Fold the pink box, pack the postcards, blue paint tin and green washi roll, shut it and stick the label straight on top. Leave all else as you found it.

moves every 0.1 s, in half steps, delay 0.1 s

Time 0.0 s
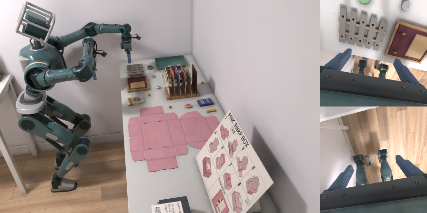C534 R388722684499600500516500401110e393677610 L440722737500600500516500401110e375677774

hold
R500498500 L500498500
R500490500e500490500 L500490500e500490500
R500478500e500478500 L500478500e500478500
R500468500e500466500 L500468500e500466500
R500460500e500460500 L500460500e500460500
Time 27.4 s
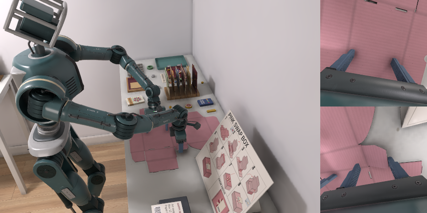C534 R514742533498598518513518403062e462667476 L487751569504594466401500488095e438666636

R497462535518498504488e503486488
R497474532515500503500e502496496
R497482535514500502489
R497496538514500502500
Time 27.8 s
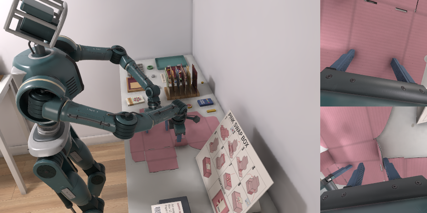C534 R513736540496596528513528405045e462665475 L487751569504594466401500488095e438666636

R497508538514500502500
R499524534510500503500
R497534532507500502500
R499534531506500501500
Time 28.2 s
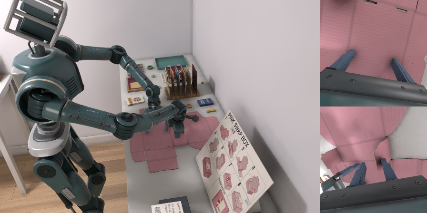C534 R512738548495593536513537408040e462668478 L487751569504594466401500488095e438666636

R498534524506500501500
R500534520506500501500
R499536518507500502500
R500532513506500501500
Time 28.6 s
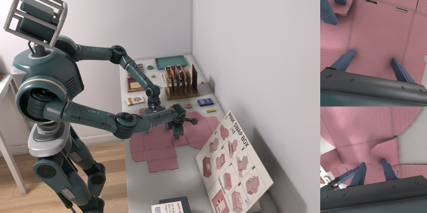C534 R511746553494591541513541410040e460674485 L487751569504594466401500488095e438666636

R501520507502500499510
R503486498492500499500
R505458483482500499518
R507454467475502497500
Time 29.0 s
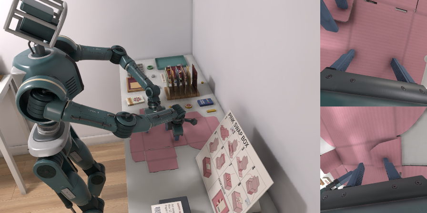C534 R511745554495593538513538408055e460674486 L487751569504594465401500488095e438666636

R503466455473500495521e516458475
R473482450480500498500e509470447
R440492446487500500500e497482416
R420502446490500500500e490490409
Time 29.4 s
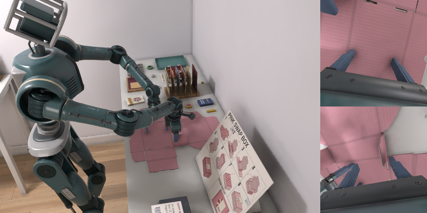C534 R507738544498598522513522403080e463666478 L487751569504594465401500488095e438666636

R418508450493500501500e486492420
R415514453493500501500
R414518455492500499500
R414520455490500500500
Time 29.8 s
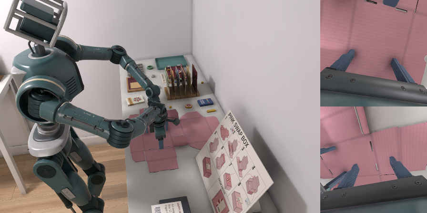C534 R488739533499599516513516402080e460664460 L487751569504594466401500488095e438666636

R415518457491500502500
R415518457491500502500
R420518459493500501500e482500464
R452512474
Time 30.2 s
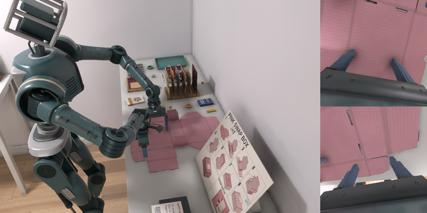C534 R469743523499600509513509401080e455665450 L487751569504594466401500488095e438666636

R487504493498498501500
hold
R503502500498500501500
hold
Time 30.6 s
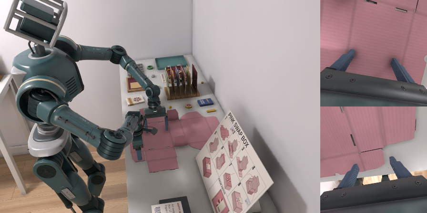C534 R465744521499600508514508401080e454665447 L487751569504594466401500488095e438666636

R503502500
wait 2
R504504502
R506504501
hold
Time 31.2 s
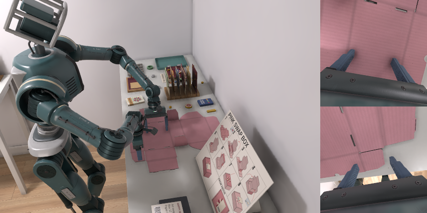C534 R465744521499600508514508401080e454665447 L487751569504594466401500488095e438666636

hold
hold
R501522504
R499542506
R501542507
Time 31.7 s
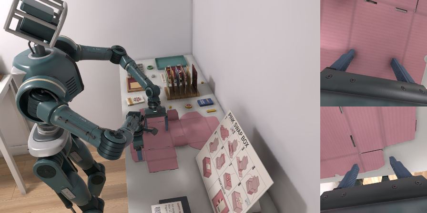C534 R465746521499600508513508401080e454666448 L487751569504594466401500488095e438666636

R500530510
R500516516
R499508521
R498504524
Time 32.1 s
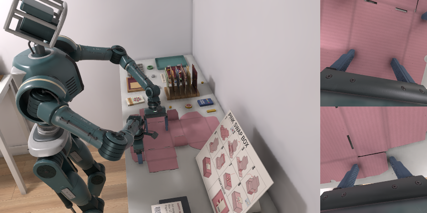C534 R465751523499600506513506401081e455669452 L487751569504594466401500488095e438666636

R498500520
R500490516
R499478518
R498462524
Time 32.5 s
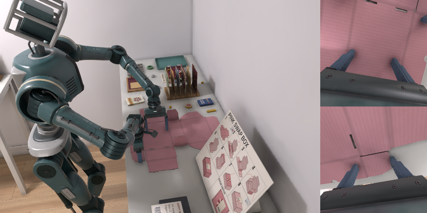C534 R465750525499600506513506401082e455669453 L487751570504594466401500489095e438666636

R498458527
R501490502
R506530475e487500474
R507544474e488508481
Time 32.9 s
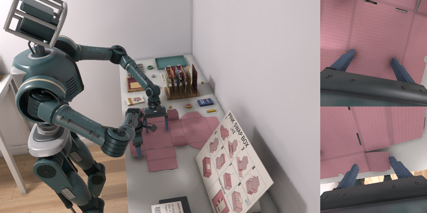C534 R464745526499600506513506401080e456667452 L487751570504594466401500489095e438666636

R504532492
R500516510
R499502521
R498488524507500502500
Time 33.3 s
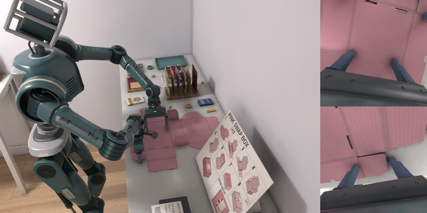C534 R465751523499600507513507401081e454669451 L487751570504594466401500489095e438666636

R500472516511500501490
R501454517520500502500
R500446526525500503482
R499448534522498503500
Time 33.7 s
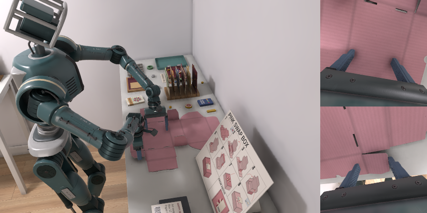C534 R465746525498599513513513402072e454668449 L487751570504594466401500489095e438666636

R497460538520498502487
R497472538517500502500
R496484536515500503489
R497496535514500502500e502506509
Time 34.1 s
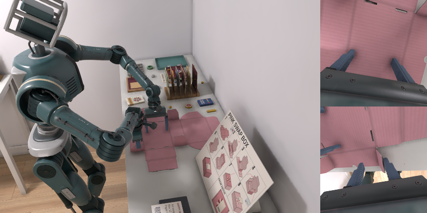C534 R463737534497596528513528405045e453667447 L487751570504594466401500489095e438666636

R499508534514500502500e501508512
R499522534511500501500
R496530534507500502500
R498534530504500502500
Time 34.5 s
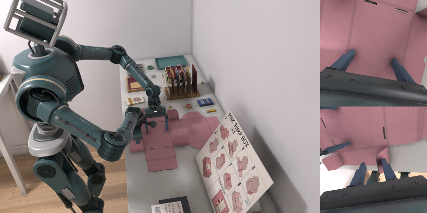C534 R462739541495593537512537408040e454670451 L487751570504594466401500489095e438666636

R500534526506500501500
R499534521507500499500
R501532517508500501500
R500530513
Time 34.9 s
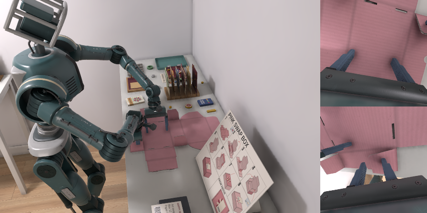C534 R462746547495591540512541410040e453675454 L487751570504594466401500489095e438666636

R501520507500500500510
R502488499492500499500
R503460485482500499516
R507454467476500498500
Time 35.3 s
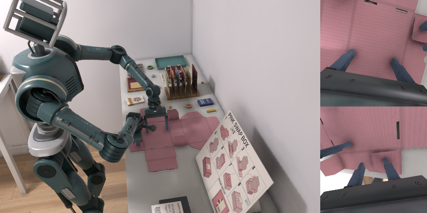C534 R462746547495592539512539409050e453675455 L487751570504594466401500489095e438666636

R508458458475500497536e519456498
R508448465485496497500e514454489
R506430475493488498500
R504446482496466495500
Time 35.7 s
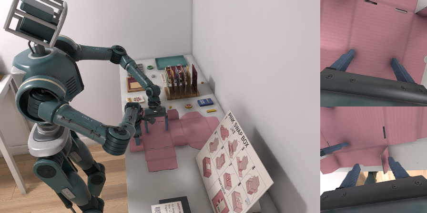C534 R463736540497597524514525404077e457666454 L487751570504594466401500489095e438666636

R501476489495444491500
R503494490496434488500
R504500489496432488500
R505504486494432489500
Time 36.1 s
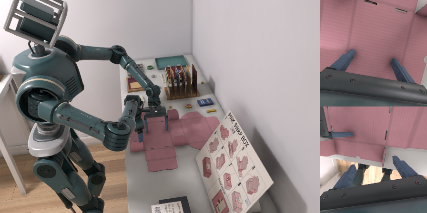C534 R463728537496598520548520415095e458660453 L487751570504594466401500489095e438666636

R505506486494432489500e508480507
R504508489496432488500
R504508489496434488500
R504508489496434488500
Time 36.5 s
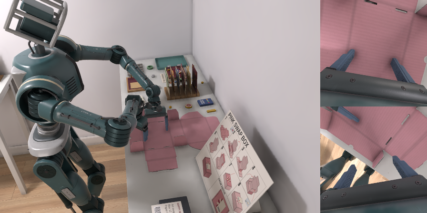C534 R463729534495599515585512449095e459657454 L487751570504594466401500489095e438666636

R506508488496432488500
R506508488494434489500
R506508488495438491500
R505506493498460494500
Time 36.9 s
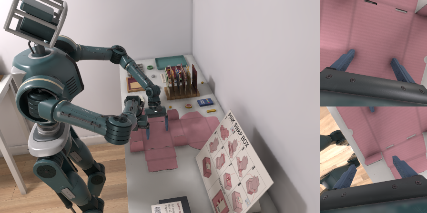C534 R464730532498599510600503496095e460655455 L487751570504594466401500489095e438666636

hold
hold
hold
R501556504e501522514
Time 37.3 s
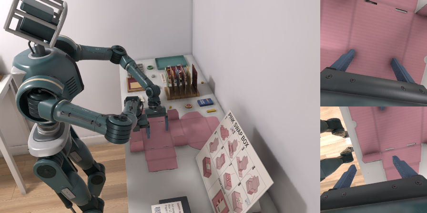C534 R464731531499600509599500514095e460654455 L487751570504594466401500489095e438666636

R499600508
R508578507
R521528504
R527492505
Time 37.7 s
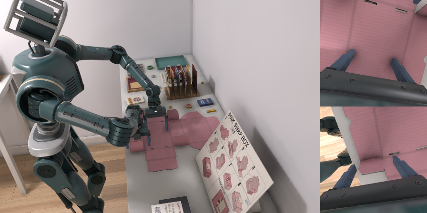C534 R465745532499600509599500513095e460661459 L487751570504594466401500489095e438666636

R524478504
R531470504
R536468504500502497495
R542470505
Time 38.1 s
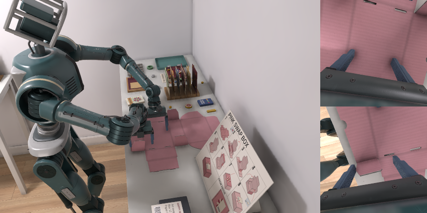C534 R468741533498600509599501513096e461659459 L487751570504594466401500488095e438666636

R548474506500500497493 L493524498
R552480508
R556490507500500497494
R559500507
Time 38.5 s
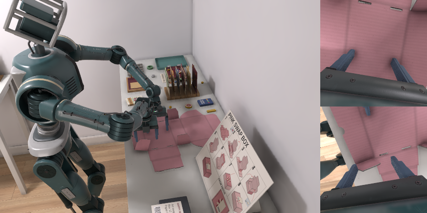C534 R476734534497600509599502513086e462656461 L488751569504594466401500488095e438666636

R561512506501502494491
R554524504e505504519
R542534502499500496497
R528538501
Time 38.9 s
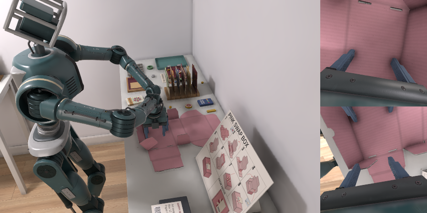C534 R488732537497600509599502513070e464655466 L488751569505594465401500488095e438667636

R516538498 L492516499501500502491
R506536495 L491480502
L492438503500502500500
L500402503499502498491
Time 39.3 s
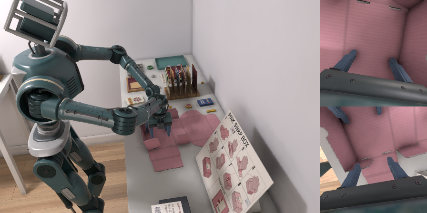C534 R492734537498600509599501513069e464656468 L486750570504594466401499488086e437666637

L489400499497500500500e497446528
L466426479497500500491
L440460458
L426488444498500501491
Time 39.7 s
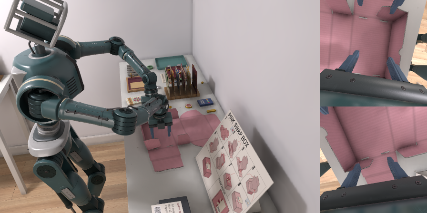C534 R492734537498600509599501513069e464656468 L481730567505593464401501489068e436655644

L426510444
L447550458498502501491
L476580478e504540479
L492586493498500501491e501540482
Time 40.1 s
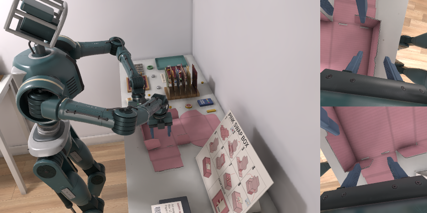C534 R492734537498600509599501513069e464656468 L468733557505593464401501489051e437658642

L499572498e497534487
L501542502498500501491
L503514500
L503502500500500500491
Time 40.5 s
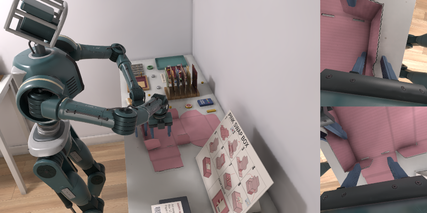C534 R492734537498600509599501513069e464656468 L467747556504593463401499489033e436665639

hold
L503500500500500500491
hold
L500500500500500500493
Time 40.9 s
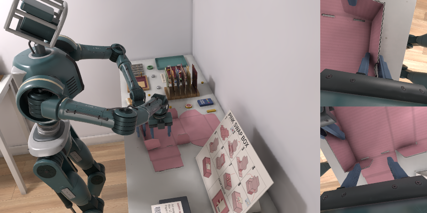C534 R492734537498600509599501513069e464656468 L467747556504593463401500489017e436665639

hold
L500500500500500500496
hold
L503502500500500500497
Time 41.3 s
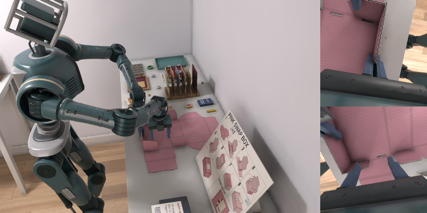C534 R491736537498600508599501513070e463657467 L467747556504593463401500489004e436665639

hold
hold
hold
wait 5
R499490498
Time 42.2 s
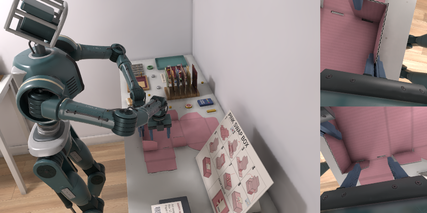C534 R491736537498600508599501513070e464657467 L467747556503593463401499488003e436665639

R506472498500500497525
R545468503
R586482506500500500500
R605492511
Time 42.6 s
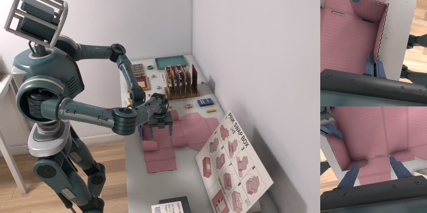C534 R498731537499600509599500513090e464655471 L467747556505593463401500489003e436665639

R601498512
R562500508
R522500503
hold
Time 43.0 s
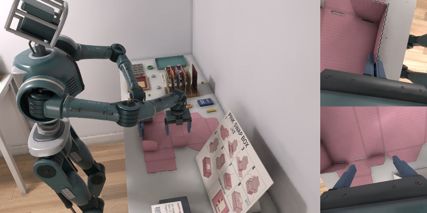C534 R514731539498600508599501513095e465657482 L468747556504593463401500489003e436665639

hold
hold
hold
R498500501
R497500500
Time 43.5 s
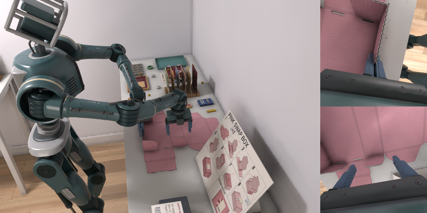C534 R514731539499600508599500513095e465657482 L468747556504593463401500489003e436665639

hold
hold
hold
R497554490500502500500e495522504
R492600481500504500500e489546506
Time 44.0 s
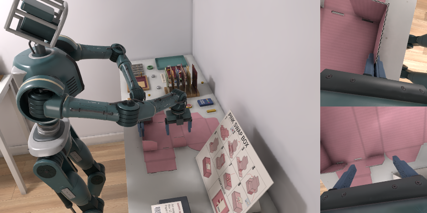C534 R514730539499600508599500513095e465657481 L468747556504593463401500489003e436665639

R484582482500504500500
R478526492
R476490496
R478476497
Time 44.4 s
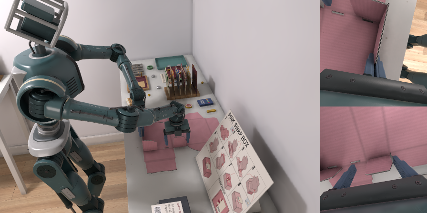C534 R511744536500600509599500511095e463663480 L467747557504593463401500489003e436665639

R472472499
R466470499500500503494
R462474497
R458478498500500503491
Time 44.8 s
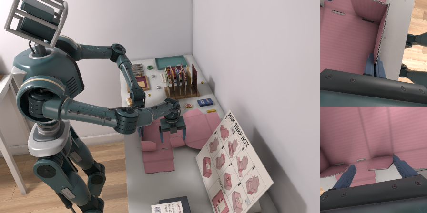C534 R506738535501600509599498510096e464659473 L467747556503593463400499491003e436665639

R449486497500498503494e500484474
R448492495499498506492
R445502495
R445512495499500506492
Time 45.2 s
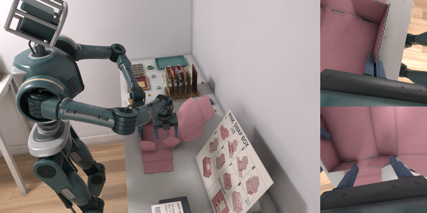C534 R497733535502600509599497511081e463655466 L466747556502593462400499491003e436665639

R449522497
R456528496498500507496
R469530496
R479528496499500506500
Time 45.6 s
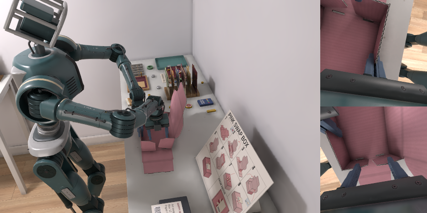C534 R488734534502600509599497511069e463655463 L466747556503593463400499491003e436665638

hold
hold
L506502501500496500517
hold
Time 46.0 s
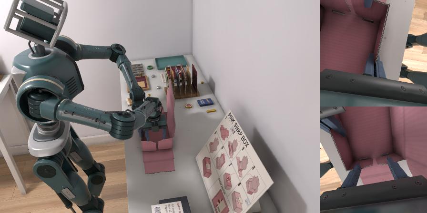C534 R486735534501600509599498511068e462656462 L467747556504593463400500490003e436665638

L503502500
hold
L500500500500500500500
L500472500
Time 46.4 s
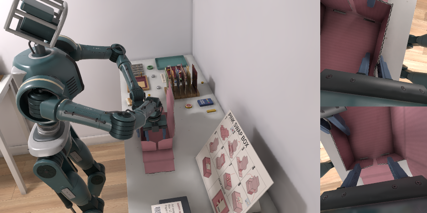C534 R486735534500600509599499511069e462656462 L467748556504593463401500489020e436665639

L501426502500500500540
L507400509
L511404524e493442531
L520436538502484503500
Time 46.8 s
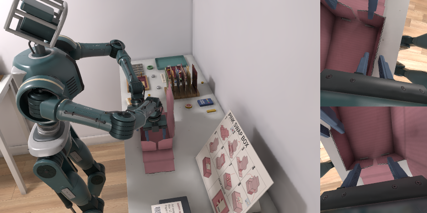C534 R486735534500600509599499511069e462656462 L468732558505593463401501488035e436656644

L524476547506458508500
L525502551508440514500
L524508550510432513500
L523508548510430513500
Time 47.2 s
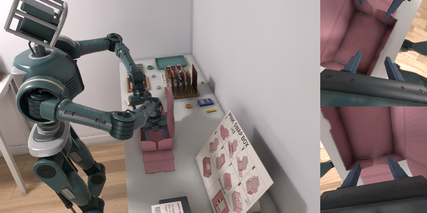C534 R486735534500600509599499511069e462656462 L472727567509594468407496463060e433653647

L523508548510430513500e497492505
L524508550510430513500
L523508548510430513500
L521508550510428513500
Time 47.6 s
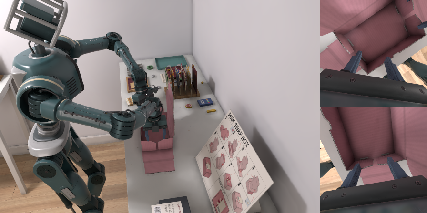C534 R486735534500600509599499511069e462656462 L477728577514597481439494421060e432652649

L520506548510430513500
L518506549510430513500e505494496
L518508549510430513500
L514506535507448509500
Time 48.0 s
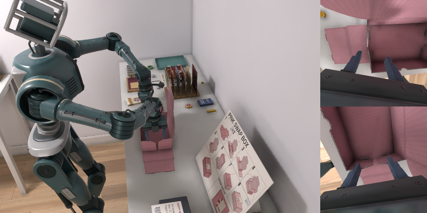C534 R486735534500600509599499511069e462656462 L480729588511599495488496401060e432652648

L507502515504476505500
hold
hold
L502508496500502500491
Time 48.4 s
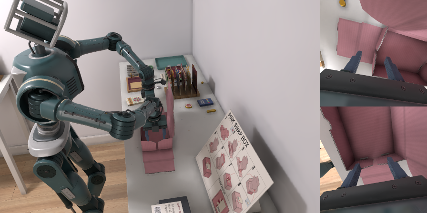C534 R486735534500600509599499511069e462656462 L482730593507600501512500401060e433652648

L503540490
L503574485500504500491
L505592483500504500500
L505588483500504500495e513542467
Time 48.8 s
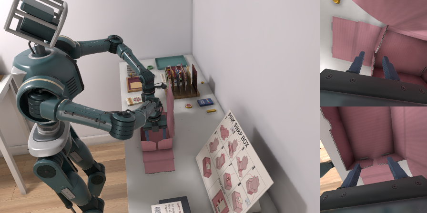C534 R486735534500600509599499511069e462656462 L482738591507600501510500401045e434656645

L503564490e509530475
L502536496e503518488
L500518500e499506498
hold
